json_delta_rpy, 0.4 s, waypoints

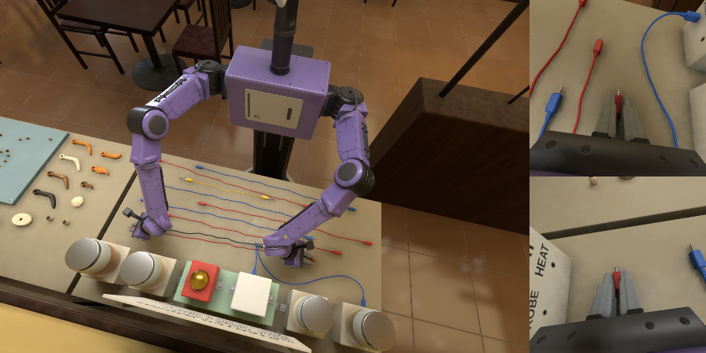R 572 -440 21, 3 -71 -71, -100 -4 0, 12. L 539 256 20, -3 70 -71, 100 5 0, 12. Base. Camera 745 72 993, -47 -6 -88, -21 98 5

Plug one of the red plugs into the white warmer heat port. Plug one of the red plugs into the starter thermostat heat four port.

{"right": {"position": {"x": 0.2, "y": 31.9, "z": 28.8}, "rotation": {"roll": -0.3, "pitch": 0.3, "yaw": 5.7}, "grip": 0.00}, "left": {"position": {"x": 1.2, "y": -12.5, "z": 20.8}, "rotation": {"roll": 0.0, "pitch": 0.0, "yaw": -6.1}, "grip": 0.00}, "base": {"forward": 0.1, "left": 0.0, "turn_left": 0.0}}
